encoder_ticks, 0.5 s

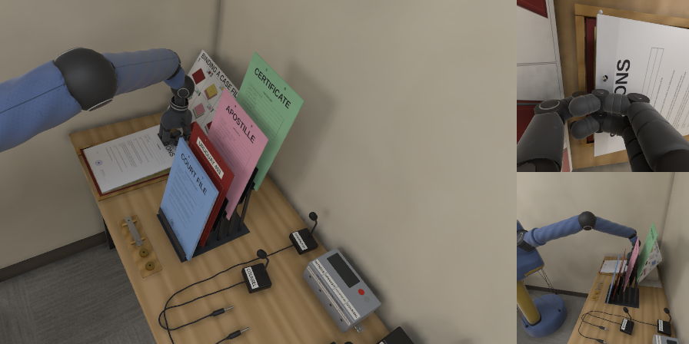R joints -55 126 16 68 -58 42 -21, 737 -802 21, -6 12 -99, -51 85 14, 0, tips 0 -9 160, 15 -25 119, -15 -25 119. Torso joints 576. Base. Camera -248 -946 1014, 67 -13 -73, -1 -98 18
1426,3485,2232,2818,1393,2522,1807,0,0,-9,160,15,-25,119,-15,-25,119,576,0,0,2048

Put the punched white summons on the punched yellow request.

1461,3467,2232,2875,1411,2418,1837,0,0,-20,163,15,-27,119,-15,-25,120,576,0,0,2048
